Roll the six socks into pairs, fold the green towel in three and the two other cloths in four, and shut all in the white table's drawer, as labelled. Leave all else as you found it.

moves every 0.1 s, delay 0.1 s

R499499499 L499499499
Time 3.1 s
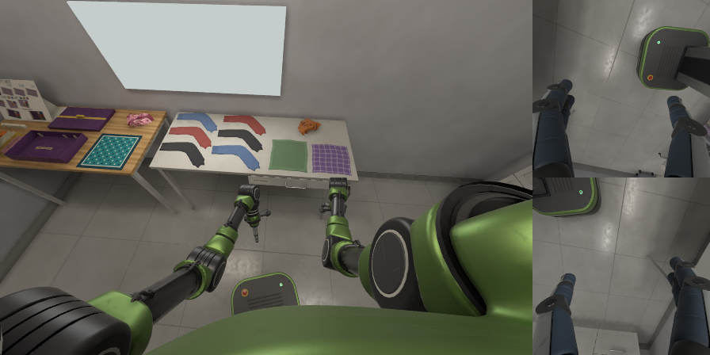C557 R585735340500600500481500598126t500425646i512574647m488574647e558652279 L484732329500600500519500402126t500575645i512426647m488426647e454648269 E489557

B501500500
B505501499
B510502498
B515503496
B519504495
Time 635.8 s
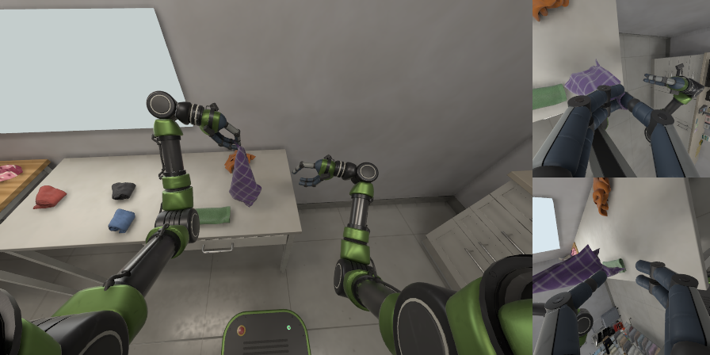C549 R534641378425562523559579482040t500471646i512528647m488528647e565650283 L473600381554583516584448487000t500504646i512496646m488495648e435624313 E497549

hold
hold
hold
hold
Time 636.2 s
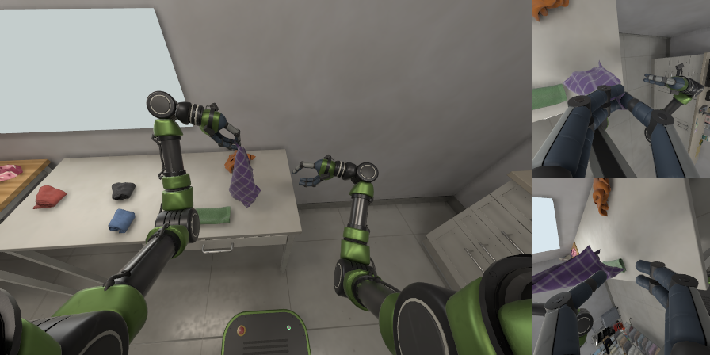C549 R534641378425562523559579482040t500471646i512528647m488528647e565650283 L473600381554583516584448487000t500504646i512496646m488495648e435624313 E497549

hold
R499500497497499500500 L502500494500501500500
R498501495494498500500 L505502489
R497503493489496500500 L508503483500502500500
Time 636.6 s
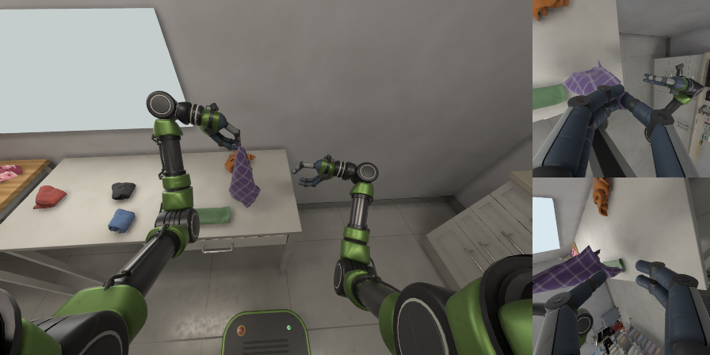C549 R534641377425562523559578481040t500471646i512528647m488528647e565650283 L473600381554583516584448487000t500504646i512496646m488495648e435624313 E497549

R496504491487496499500 L510504479
R495504491485495499500 L511505478500502500500
R494504490484495499500 L511505478500502500500
R494505491484495500500 L510505478500503500500
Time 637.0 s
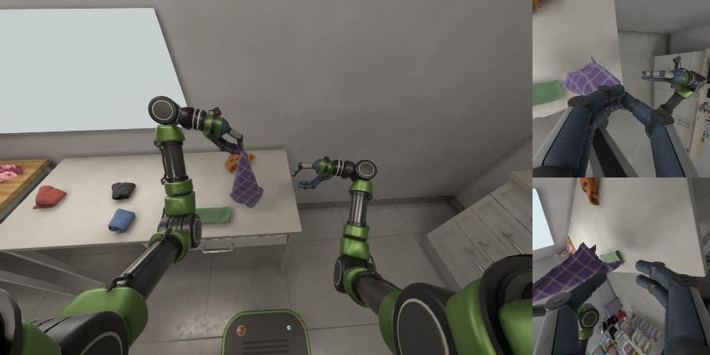C549 R533642375425565511561575474040t500471646i512528647m488528647e565648285 L476602375554583515584448485000t500504646i512496646m488495648e437627310 E497549

R494505491484495500500 L510504479500503500500
R493505492484495500500 L510504479
R492505491484495499500 L510504480500502500500
R492505492484495499500 L509504481500502500500
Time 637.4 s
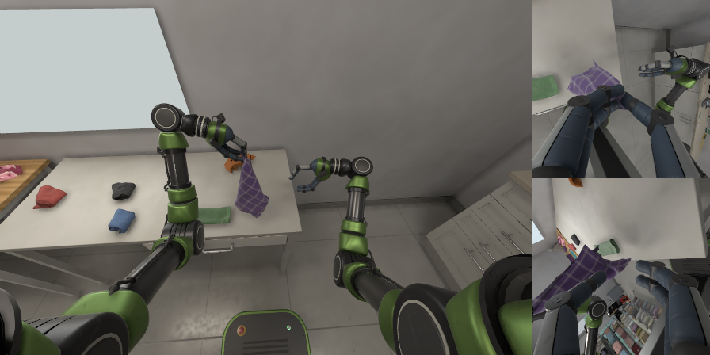C549 R531644372424565494562569464040t500471646i512528647m488528647e565647289 L480604368554583514584448483000t500504646i512496646m488495648e439631306 E497549

R492505492484495499500 L508504481500503500500
R492505493484495500500 L508504482
R491506493484495500500 L507504483500503500500
R491506494484495500500 L507504484
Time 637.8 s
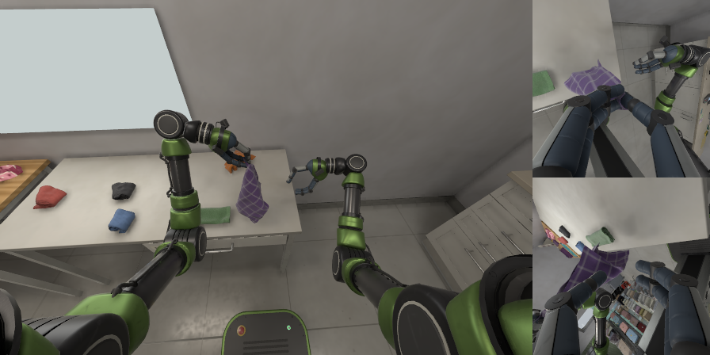C549 R528646369426563478565561455040t500471646i512528647m488528647e564645292 L483605362555583513583448481000t500504646i512496646m488495648e441634303 E497549

R491506494484495499500 L507503485500503500500
R491505495484495499500 L506503485
R490505495484495499500 L506503486499502500500
R490505496484495500500 L505502486500502500500
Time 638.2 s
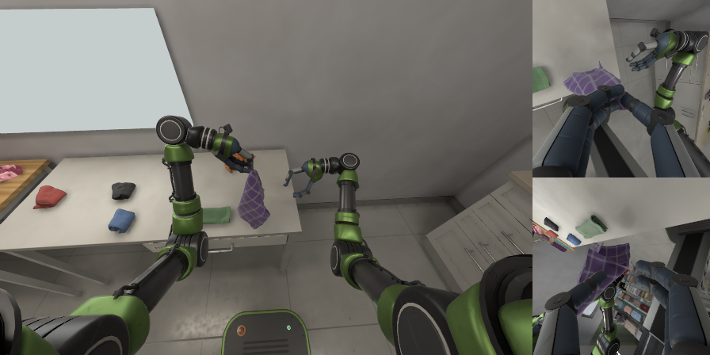C549 R526648367428558462568552448040t500471646i512528647m488528647e563643296 L485607358555583511583448478000t500504646i512496646m488495648e442636301 E497549

R490506496484495500500 L505502487500503500500
R490505497485495500500 L505502488
R489505497485495499500 L504502489500502499500
R489506497484495499500 L503502490500502499500
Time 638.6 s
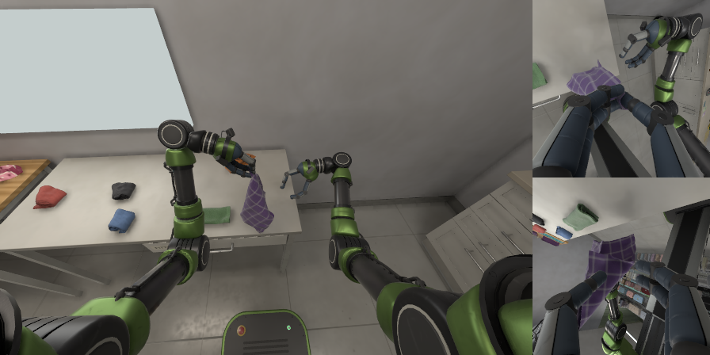C549 R522650366430549448571542444040t500471646i512528647m488528647e562641300 L487607354555583510582448476000t500504646i512496646m488495648e443638299 E497549

R489506498484495499500 L503501491500502500500
R489506498484495500500 L502501491500502500500
R488506499485495500500 L502501492
R488506499484495500500 L502501493
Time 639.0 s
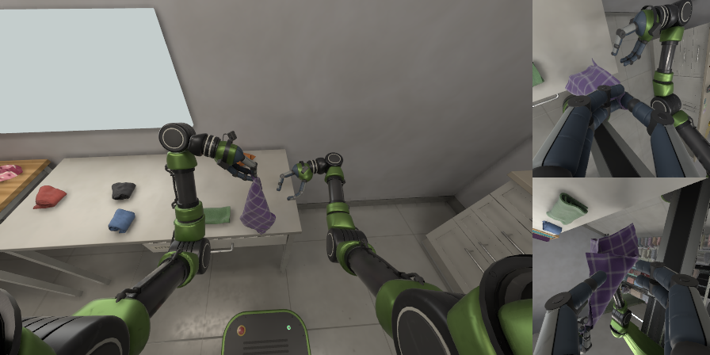C549 R518652365434537434576529441040t500471646i512528647m488528647e560636306 L488608350556583509581448474000t500504646i512496646m488495648e443639297 E497549

R488506500484496499500 L502501493
R487506499484495499500 L501501493
R486506499485495499500 L501500494
R486506499485495499500 L501500494
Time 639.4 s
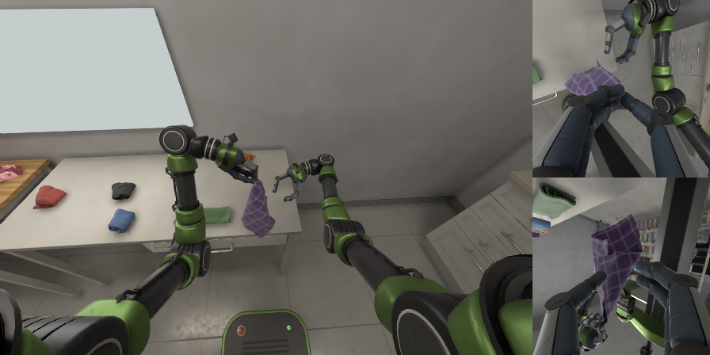C549 R515654365438526426578519441040t500471646i512528647m488528647e558633310 L489609349556583508581448474000t500504646i512496646m488495648e444640296 E497549

R486506499485496499500 L501500495
R488504499487496500500
R491503498491497500500
hold
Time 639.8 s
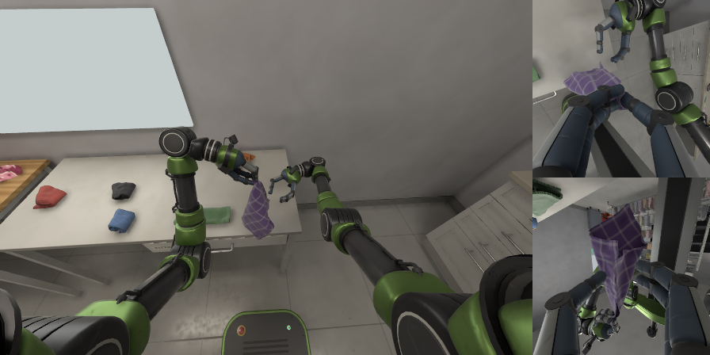C549 R511656365442512419582509443040t500471646i512528647m488528647e556626317 L489609347556583508581448474000t500504646i512496646m488495648e444641295 E497549

hold
L500499498
hold
hold
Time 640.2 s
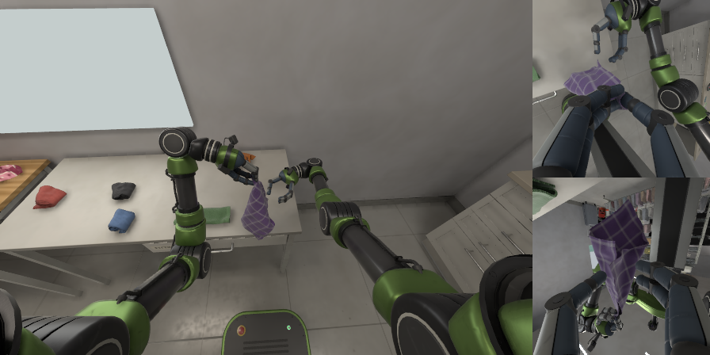C549 R509656365444509418583506444040t500471646i512528647m488528647e555623319 L489609347556583508581448474000t500504646i512496646m488495648e444641295 E497549

hold
hold
hold
hold
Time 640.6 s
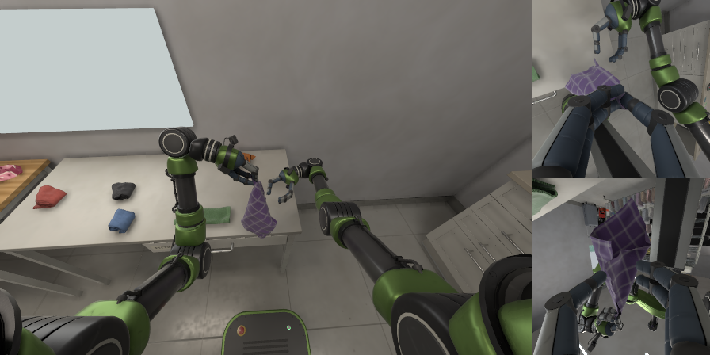C549 R509656365444509418583506444040t500471646i512528647m488528647e555623319 L489609347556583508581448474000t500504646i512496646m488495648e444641295 E497549

hold
hold
hold
hold
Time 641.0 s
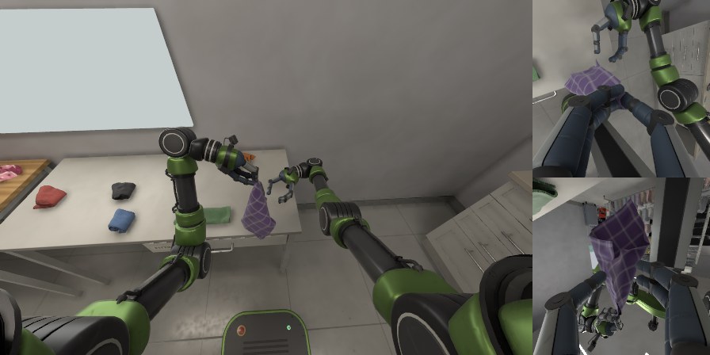C549 R509656365444509418583506444040t500471646i512528647m488528647e555623319 L489609347556583508581448474000t500504646i512496646m488495648e444641295 E497549

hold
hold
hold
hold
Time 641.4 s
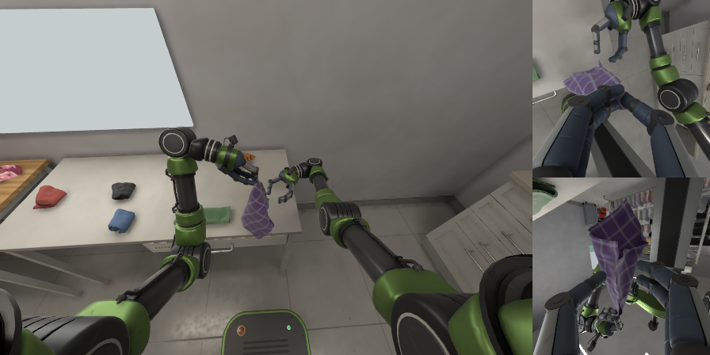C549 R509656365444509418583506444040t500471646i512528647m488528647e555623319 L489609347556583508581448474000t500504646i512496646m488495648e444641295 E497549

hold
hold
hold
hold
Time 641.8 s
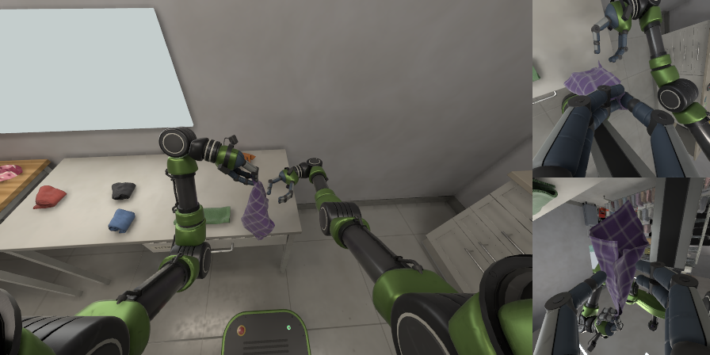C549 R509656365444509418583506444040t500471646i512528647m488528647e555623319 L489609347556583508581448474000t500504646i512496646m488495648e444641295 E497549

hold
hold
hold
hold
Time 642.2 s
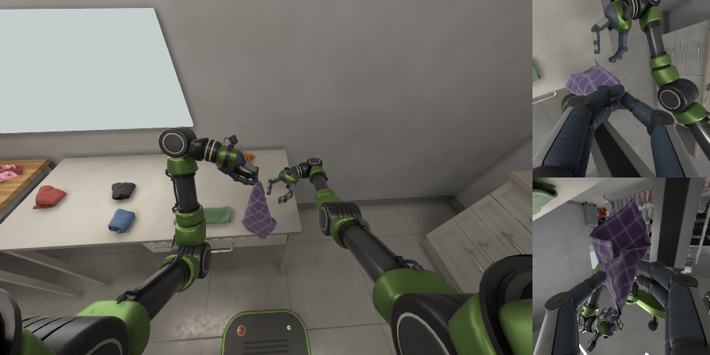C549 R509656365444509418583506444040t500471646i512528647m488528647e555623319 L489609347556583508581448474000t500504646i512496646m488495648e444641295 E497549

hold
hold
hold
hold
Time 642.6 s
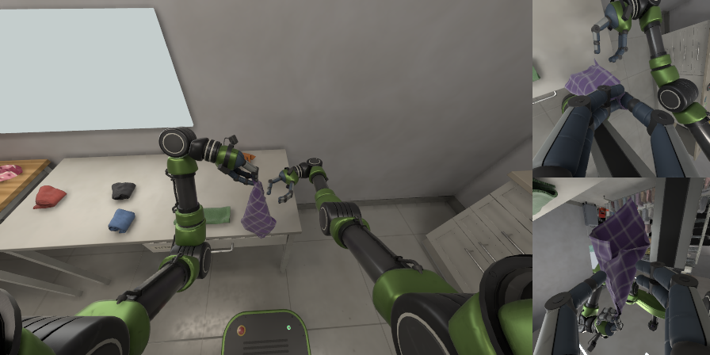C549 R509656365444509418583506444040t500471646i512528647m488528647e555623319 L489609347556583508581448474000t500504646i512496646m488495648e444641295 E497549

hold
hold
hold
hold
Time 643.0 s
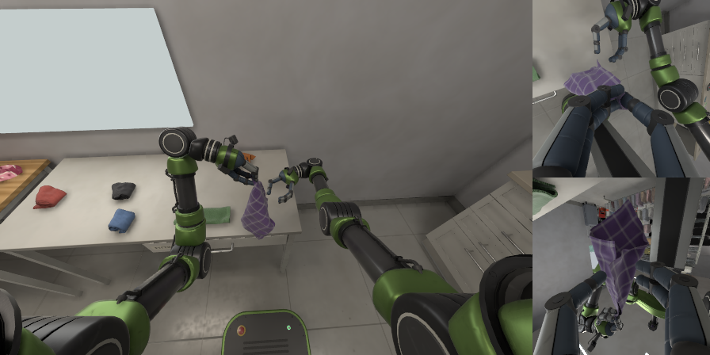C549 R509656365444509418583506444040t500471646i512528647m488528647e555623319 L489609347556583508581448474000t500504646i512496646m488495648e444641295 E497549

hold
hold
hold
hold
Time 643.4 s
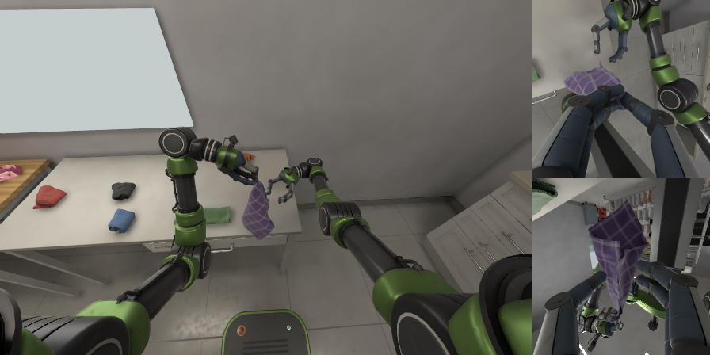C549 R509656365444509418583506444040t500471646i512528647m488528647e555623319 L489609347556583508581448474000t500504646i512496646m488495648e444641295 E497549

R496499495t500502500i500499500m500499500
R493499491t500506499i500496499m500495499
R491499487t500502500i500498500m500498500
R490498486t500506498i500494499m500494499
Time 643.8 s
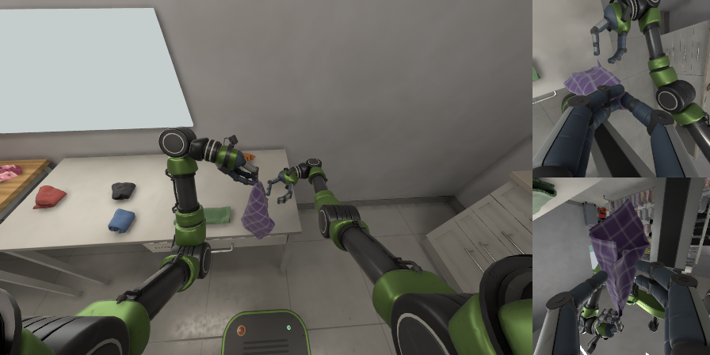C549 R508656364444509418583506444035t500474645i512526646m488526646e554625317 L489609347556583508581448474000t500504646i512496646m488495648e444641295 E497549

R490498485499500500500t500502500i500499500m500499500
R490499486t500499500
R490499486m500502500
R491499487t500498501
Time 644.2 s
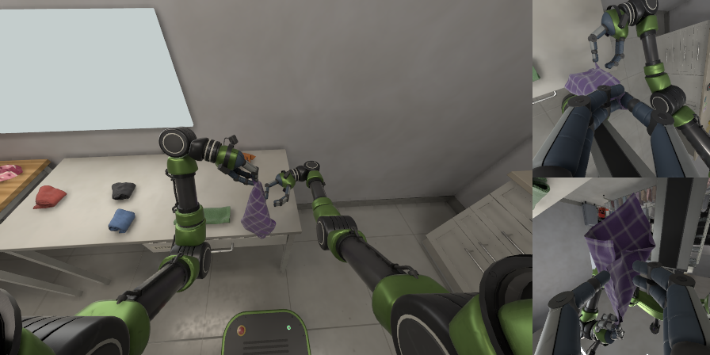C549 R504656359444509418583506444032t500475645i512524646m488524646e553632311 L489609347556583508581448474000t500504646i512496646m488495648e444641295 E497549

R494499490
hold
hold
hold
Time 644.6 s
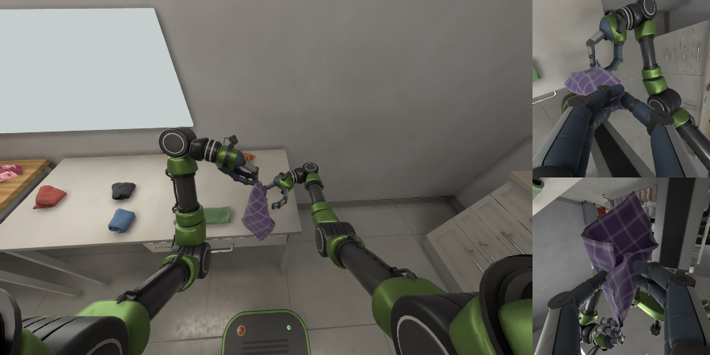C549 R503656357444509418583506444033t500474646i512524646m488525646e552635308 L489609347556583508581448474000t500504646i512496646m488495648e444641295 E497549

hold
hold
hold
hold
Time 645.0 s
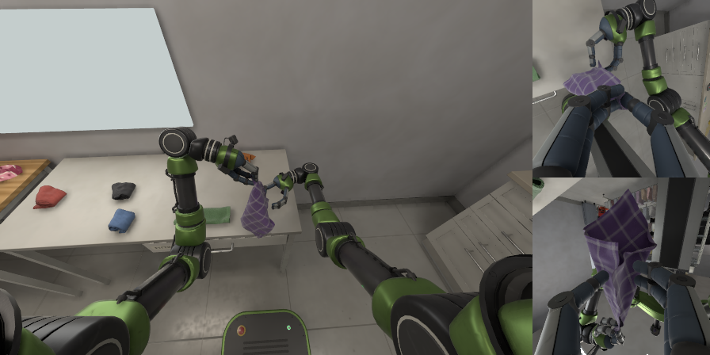C549 R503656357444508418583506444033t500474646i512524646m488525646e552635308 L489609347556583508581448474000t500504646i512496646m488495648e444641295 E497549

hold
hold
hold
Rt500503500i500499501m500498501
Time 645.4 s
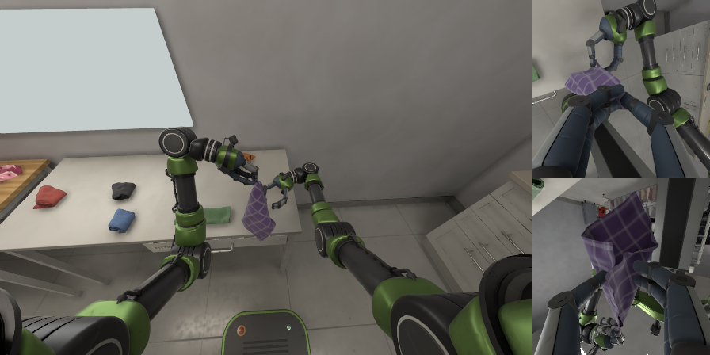C549 R503656357444509418583506444033t500474646i512524646m488525646e552635308 L489609347556583508581448474000t500504646i512496646m488495648e444641295 E497549

Rt500506500i500496501m500496501
hold
Rt500506500i500494500m500494500
Rt500506500i500494500m500494500
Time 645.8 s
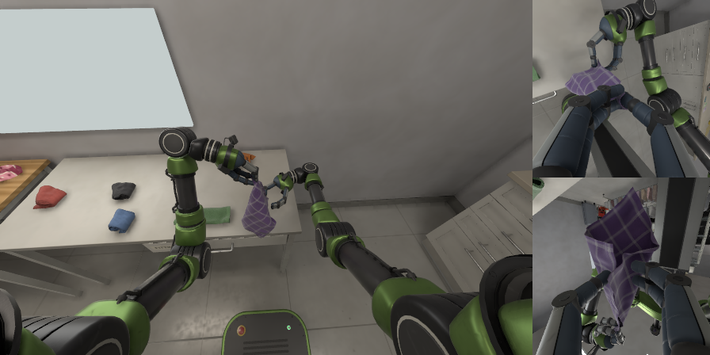C549 R503656357444509418583506444025t500479646i512521647m488522647e552635308 L489609347556583508581448474000t500504646i512496646m488495648e444641295 E497549

Rt500506500i500494500m500494500
Rt500506500i500494500m500494500
Rt500506500i500494500m500494500
Rt500506500i500494500m500494500
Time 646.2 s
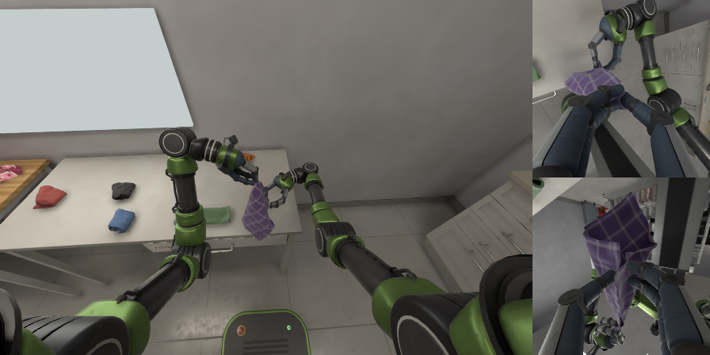C549 R503656357444509418583506444011t500486646i512515647m488515647e552635308 L489609347556583508581448474000t500504646i512496646m488495648e444641295 E497549

Rt500506500i500494500m500494500
Rt500506499i500494499m500493499
Rt500506499i500494499m500493499
Rt500505500i500494500m500494500
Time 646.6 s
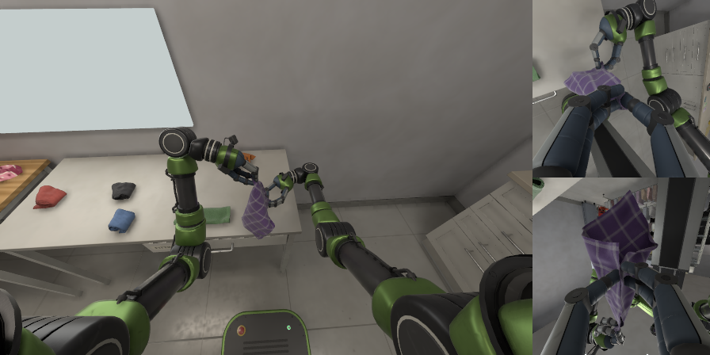C549 R503656357444509418583506444000t500494645i512507647m488507647e552635308 L489609347556583508581448474000t500504646i512496646m488495648e444641295 E497549

Rt500505500i500495500m500494500
Rt500501499i500494499m500493499
Rt500506497m500494497
Rt500512495i500491496m500490496
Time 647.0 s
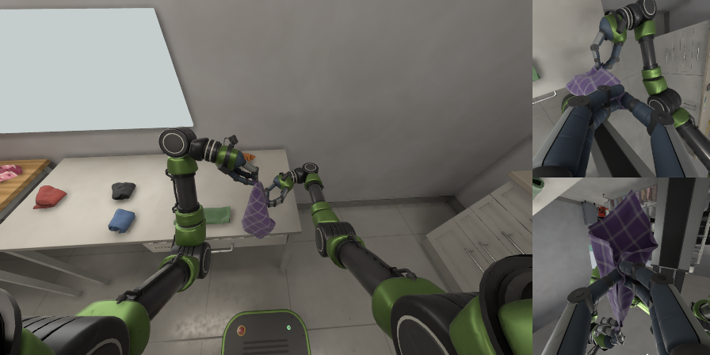C549 R503656357444509418583506444000t500493647i512505648m488505648e552635308 L489609347556583508581448474000t500504646i512496646m488495648e444641295 E497549

Rt500517492i500488494m500488494
Rt500517492m500487494
hold
hold
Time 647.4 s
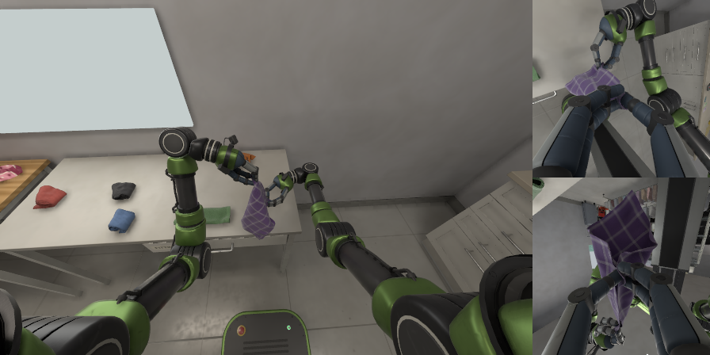C549 R503656357444509418583506444000t500495646i512504647m488505648e552635308 L489609347556583508581448474000t500504646i512496646m488495648e444641295 E497549

hold
hold
hold
hold
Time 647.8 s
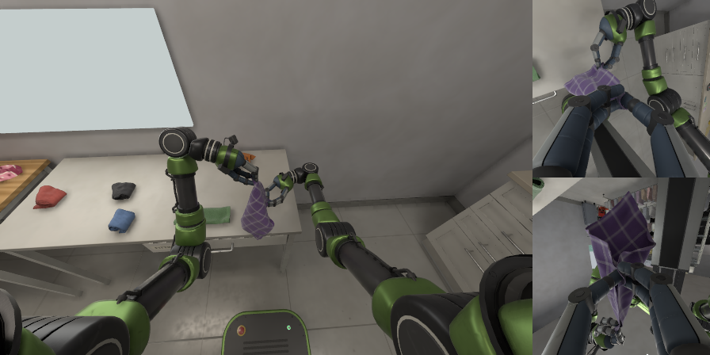C549 R503656357444509418583506444000t500495646i512504647m488505648e552635308 L489609347556583508581448474000t500504646i512496646m488495648e444641295 E497549

R502498500502500498500 L499500500499498501500
R505497502505501497500 L497501502499496501500
R507497504507501495500 L496501504498494501500
R509496504508501494500 L495502505498493502500
R510496505508501493500 L495502505498492502500
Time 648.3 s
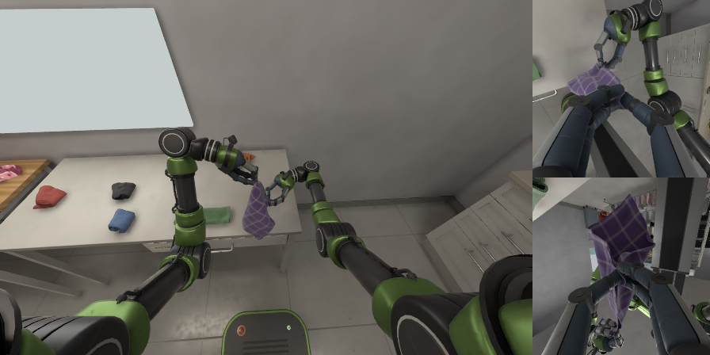C549 R504656358443513419582506444000t500495646i512504647m488505648e553635308 L489609348555583509583448478000t500504646i512496646m488495648e444641295 E497549

R510495505509501493500 L494502506498491502500
R511494506510501493500 L494502507498490502500
R511493506511502493500 L494502507497490502500
R511492506511502492500 L494503508497489503500
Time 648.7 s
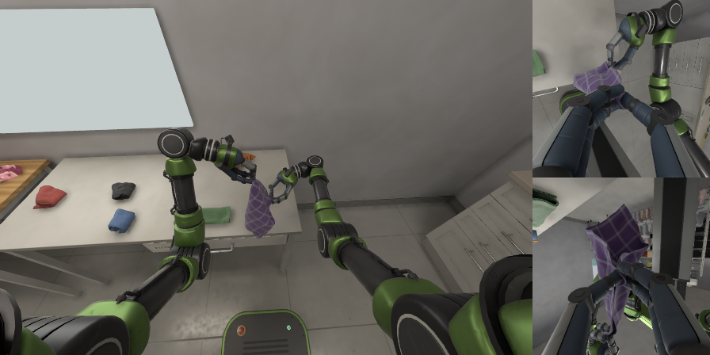C549 R507655360444526421582505443000t500495646i512504647m488505648e554635307 L487610351552585512585449487000t500504646i512495646m488495648e443641294 E497549

R512492506512503492500 L493503508497489503500
R512491507512503491500 L493503508497488503500
R512490507513503491500 L492503509496488503500
R512488507514504490500 L492503509496487503500
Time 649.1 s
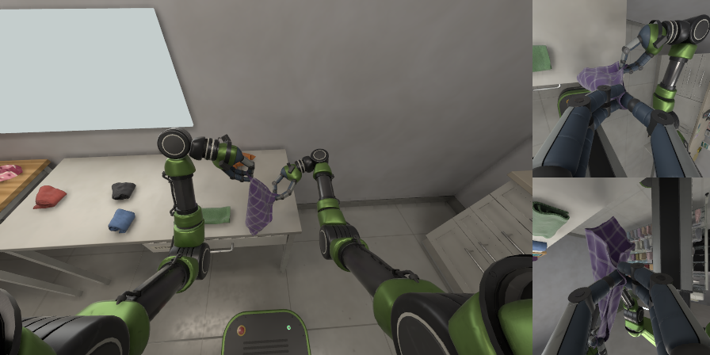C549 R512653363445543429581505441000t500495646i512504647m488505648e555636306 L484612354547587516588452502000t500504646i512495646m488495648e443641294 E497549

R511487507514504490500 L492503510496486503500
R511485507514504490500 L492504510496486503500
R511484507514504490500 L492504510496486503500
R510483506515505490500 L491504511496486503500
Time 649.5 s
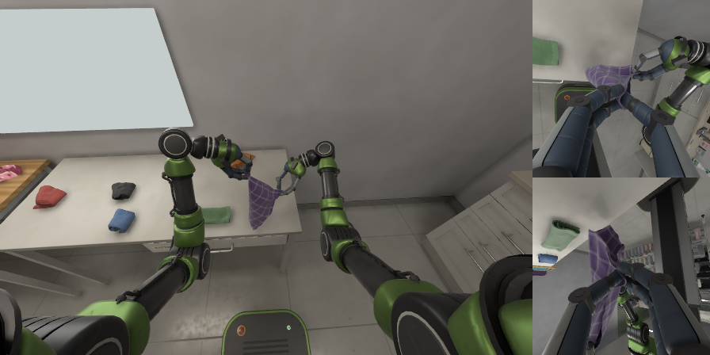C549 R515649366447558438579505439000t500496646i512504647m488505648e556637305 L482613357542589518588455516000t500504646i512495646m488495648e443641294 E497549

R509483506515505490500 L491504511497486504500
R508482506515505490500 L491504511496486504500
R507482506515505490500 L491503511496486504500
R506481506515506489500 L492503511496485503500
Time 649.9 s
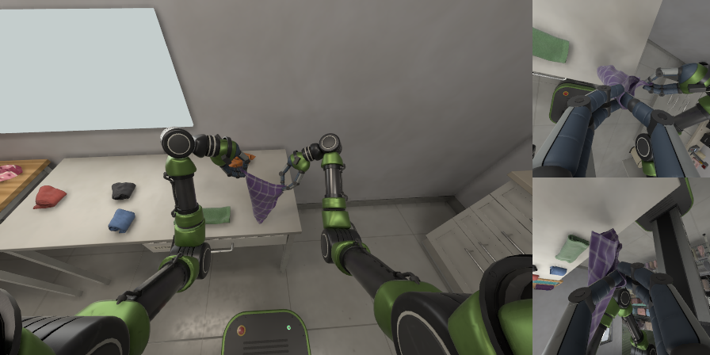C549 R519644369453575454576508435000t500496646i512504647m488505648e556638304 L478615362535592519585461534000t500504646i512495646m488496648e444641295 E497549

R505480505515506489500 L492503511496486503500
R503479505515506490500 L492504510497486503500
R502479504515505490500 L492504510496486504500
R501480504514506490500 L492503510497486504500
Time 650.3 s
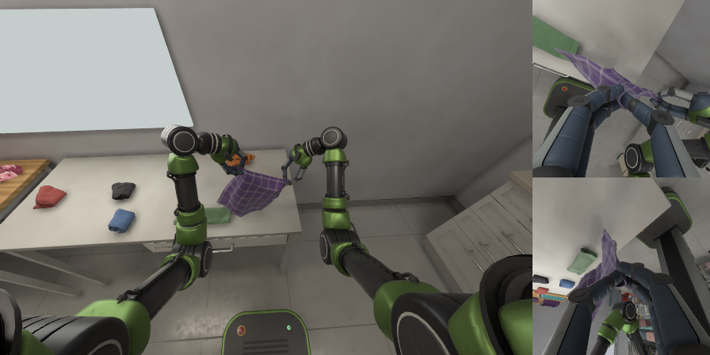C549 R521638371460587471572510431000t500496646i512504647m488505648e555638303 L475616366528594520580465549000t500504646i512495646m488496648e445640296 E497549

R500480504514506490500 L492503510496487503500
R500480504513506491500 L492503509497488503500
R498481504513506491500 L492503509497488503500
R498481504512506492500 L493503508497488503500
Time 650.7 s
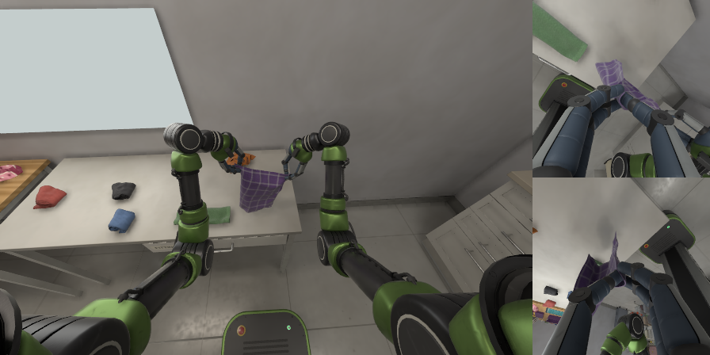C549 R521632373468594486569513429000t500496646i512504647m488505648e553639303 L473618369522595520574470561000t500504646i512495646m488496648e446639297 E497549

R497482503511506492500 L494503508497489503500
R497483503511505492500 L494503508497490502500
R496484502510505492500 L494502507497490502500
R495485502509505493500 L494502507498491502500
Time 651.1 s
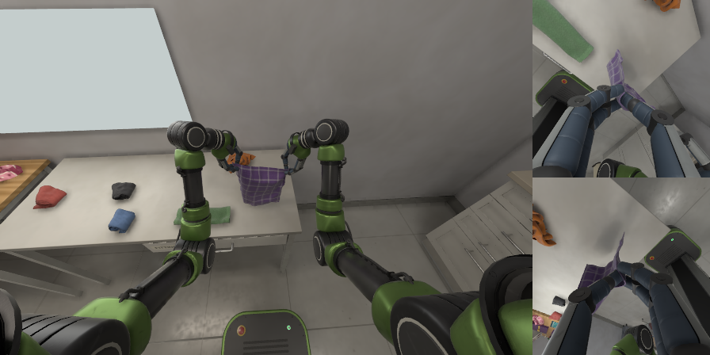C549 R521627375476597500565516426000t500496646i512504647m488505648e550638303 L471619372517597518566475571000t500504646i512495646m488496648e447638298 E497549

R495486502508505493500 L495501506498491502500
R496488502508505494500 L496501505498492502500
R496489501507505495500 L496501504498493502500
R498492500505503497500 L498501503
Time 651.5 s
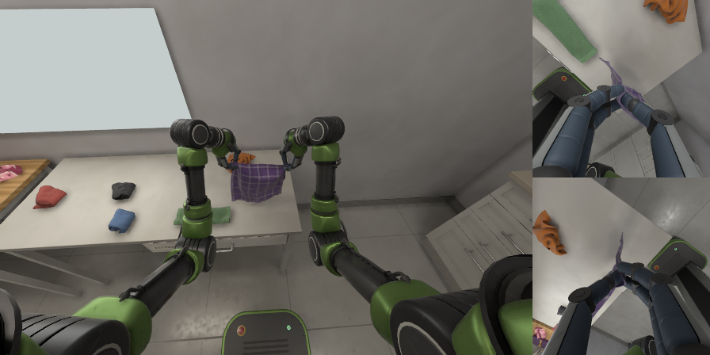C549 R519622377484598511563519424000t500496646i512504647m488505648e547638303 L469620375513598517559478578000t500504646i512495646m488496648e448637299 E497549

hold
R500498499
hold
hold
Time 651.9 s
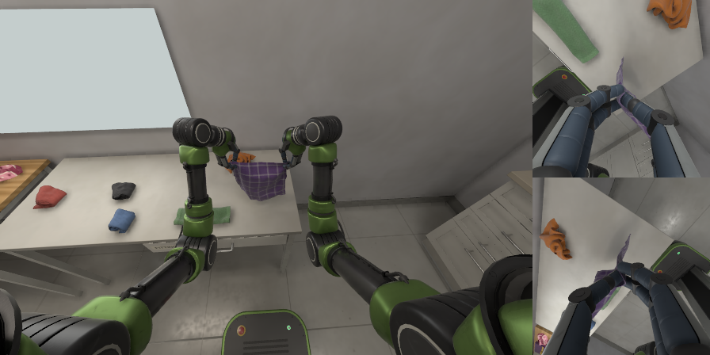C549 R519620377487598516561520423000t500496646i512504647m488505648e545638303 L468620376511598516556480580000t500504646i512495646m488496648e448637300 E497549

hold
hold
hold
hold
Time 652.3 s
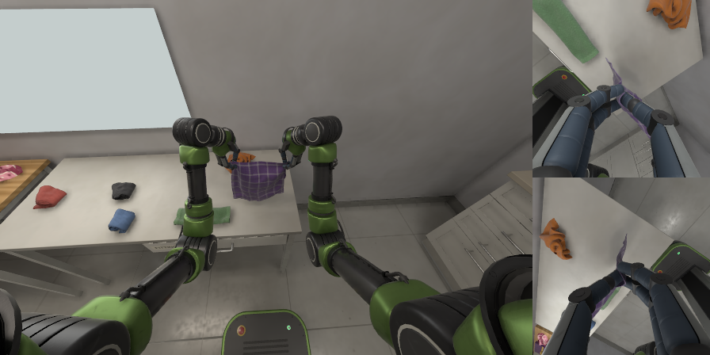C549 R519620377487598516561520423000t500496646i512504647m488505648e545638303 L468620376511598516556480580000t500504646i512495646m488496648e448637300 E497549

hold
hold
hold
hold
